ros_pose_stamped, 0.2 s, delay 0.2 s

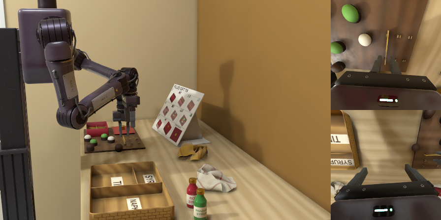R 372 52 184, 0 0 -100, 0 100 0, 110. L 388 298 63, 0 0 -100, 100 -7 0, 24. Base. Camera 58 -1581 573, 28 94 -20, 96 -28 -1
right_pose: {position: {x: 0.3719, y: 0.0521, z: 0.1843}, orientation: {x: 0.000, y: -1.000, z: 0.001, w: 0.001}}
right_gripper: {position: 0.1100}
left_pose: {position: {x: 0.3882, y: 0.2984, z: 0.0632}, orientation: {x: 0.732, y: 0.681, z: -0.001, w: 0.002}}
left_gripper: {position: 0.0242}
base: {forward: 0.0000, left: 0.0000, turn_left: 0.000}

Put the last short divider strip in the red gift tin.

right_pose: {position: {x: 0.3718, y: 0.0522, z: 0.1843}, orientation: {x: 0.000, y: -1.000, z: 0.001, w: 0.001}}
left_pose: {position: {x: 0.3884, y: 0.2983, z: 0.0306}, orientation: {x: 0.732, y: 0.681, z: -0.001, w: 0.002}}
